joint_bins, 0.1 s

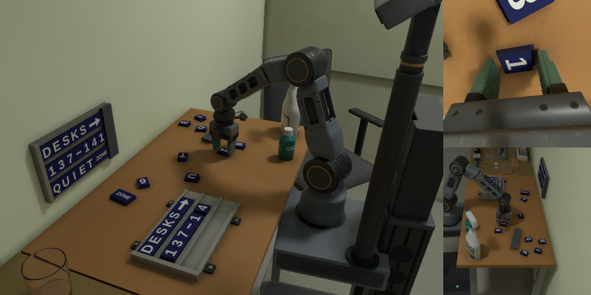R joints 24 14 113 0 53 -94, 427 -161 26, 0 0 -100, -94 33 0, 54. Torso joints 467. Base. Camera 111 970 690, 24 -84 -49, -96 -27 0

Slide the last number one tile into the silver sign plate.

128 129 128 128 127 128 81 128 128 128 128
